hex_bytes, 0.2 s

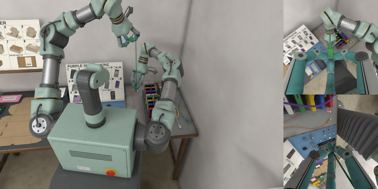R -20 720 907, -23 87 -44, -45 -50 -74, 0, tips 0 -4 148, 6 5 150, -8 5 149. L -55 397 846, 26 87 43, 96 -25 -9, 12, tips 0 16 133, 14 -9 133, -8 -5 129. Base. Camera 1002, 1 66 75, 100 -2 0

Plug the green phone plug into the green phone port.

7FD803801800800800F6B8008008008008008008008008008057F58047ED7FC7F5FFF8007F37FF7ED8037F480E80880380D7AF8FF
